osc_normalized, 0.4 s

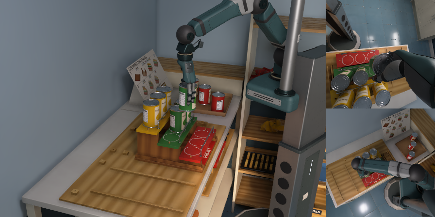R 220 516 365, 56 -22 -80, -75 28 -60, 84, tips 17 33 127, 24 129 111, 4 133 117. Base. Camera -896 1641 969, 68 -61 -41, -67 -75 1

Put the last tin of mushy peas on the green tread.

[0.165, 0.138, -0.348, 0.000, 0.000, 0.000, -0.43, 0.000, 0.000, 0.000, 0.000, 0.000, 0.000, 0.000, 0.000, 0.000, 0.000, 0.000, 0.000]
